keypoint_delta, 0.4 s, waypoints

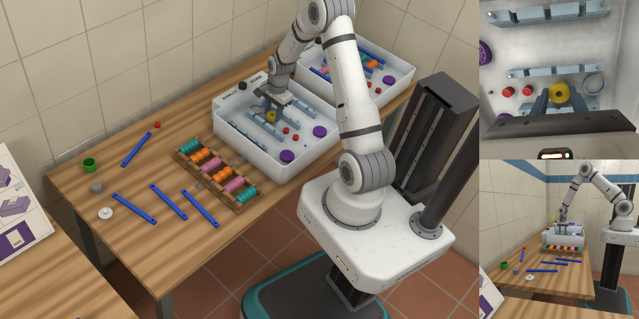R 196 1184 1265, 0 100 0, -70 0 71, 41. Base. Camera 1255, 5 75 66, 100 -7 0

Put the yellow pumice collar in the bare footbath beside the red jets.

R500511500494500507508500493 B500500500
